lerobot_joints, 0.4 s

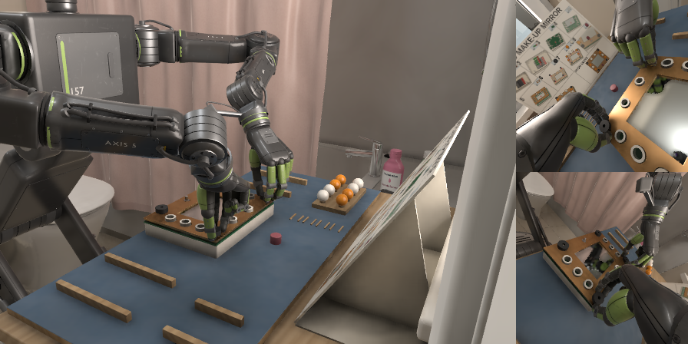R joints 84 33 -94 75 123 -68 -74, 496 -97 64, -1 0 -100, -30 96 0, 21, tips 15 29 124, 24 65 126, 6 64 125, -10 40 66, -21 40 60. L joints 89 41 -104 112 50 -55 62, 491 94 65, 0 0 -100, -91 41 0, 20, tips 15 -30 125, 24 -64 126, 6 -65 126, -10 -41 66, -21 -39 59. Torso joints 360. Base. Camera 894 -661 423, -46 82 -34, 87 50 3
{"right_j1.pos": 83.8, "right_j2.pos": 33.0, "right_j3.pos": -94.4, "right_j4.pos": 75.5, "right_j5.pos": 123.0, "right_j6.pos": -68.0, "right_j7.pos": -74.0, "right_grip.pos": 22, "right_thumb_x.pos": 15.2, "right_thumb_y.pos": 28.6, "right_thumb_z.pos": 124.1, "right_index_x.pos": 24.0, "right_index_y.pos": 65.0, "right_index_z.pos": 125.7, "right_middle_x.pos": 6.0, "right_middle_y.pos": 63.7, "right_middle_z.pos": 125.2, "right_ring_x.pos": -9.9, "right_ring_y.pos": 40.0, "right_ring_z.pos": 66.0, "right_little_x.pos": -21.1, "right_little_y.pos": 39.6, "right_little_z.pos": 59.5, "left_j1.pos": 89.4, "left_j2.pos": 41.3, "left_j3.pos": -104.2, "left_j4.pos": 112.3, "left_j5.pos": 50.4, "left_j6.pos": -54.7, "left_j7.pos": 62.2, "left_grip.pos": 21, "left_thumb_x.pos": 15.4, "left_thumb_y.pos": -29.7, "left_thumb_z.pos": 124.8, "left_index_x.pos": 24.2, "left_index_y.pos": -64.4, "left_index_z.pos": 125.6, "left_middle_x.pos": 6.4, "left_middle_y.pos": -64.8, "left_middle_z.pos": 125.6, "left_ring_x.pos": -9.8, "left_ring_y.pos": -40.5, "left_ring_z.pos": 65.9, "left_little_x.pos": -21.5, "left_little_y.pos": -39.1, "left_little_z.pos": 59.3, "t1.pos": 360.0, "forward.pos": 0.0, "left.pos": 0.0, "turn_left.pos": 0.0}

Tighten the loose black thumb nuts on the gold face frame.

{"right_j1.pos": 84.9, "right_j2.pos": 34.6, "right_j3.pos": -95.7, "right_j4.pos": 78.3, "right_j5.pos": 122.5, "right_j6.pos": -64.3, "right_j7.pos": -69.2, "right_grip.pos": 2, "right_thumb_x.pos": 16.7, "right_thumb_y.pos": 44.9, "right_thumb_z.pos": 119.3, "right_index_x.pos": 22.5, "right_index_y.pos": 54.4, "right_index_z.pos": 122.7, "right_middle_x.pos": 6.0, "right_middle_y.pos": 55.0, "right_middle_z.pos": 122.4, "right_ring_x.pos": -9.9, "right_ring_y.pos": 40.0, "right_ring_z.pos": 64.0, "right_little_x.pos": -21.1, "right_little_y.pos": 39.6, "right_little_z.pos": 57.5, "left_j1.pos": 90.2, "left_j2.pos": 42.1, "left_j3.pos": -104.6, "left_j4.pos": 111.7, "left_j5.pos": 53.5, "left_j6.pos": -51.5, "left_j7.pos": 56.2, "left_grip.pos": 0, "left_thumb_x.pos": 18.5, "left_thumb_y.pos": -60.8, "left_thumb_z.pos": 111.4, "left_index_x.pos": 21.1, "left_index_y.pos": -49.0, "left_index_z.pos": 120.3, "left_middle_x.pos": 5.3, "left_middle_y.pos": -49.4, "left_middle_z.pos": 118.9, "left_ring_x.pos": -9.8, "left_ring_y.pos": -40.5, "left_ring_z.pos": 62.9, "left_little_x.pos": -20.5, "left_little_y.pos": -39.1, "left_little_z.pos": 56.4, "t1.pos": 357.4, "forward.pos": 0.0, "left.pos": 0.0, "turn_left.pos": 0.0}
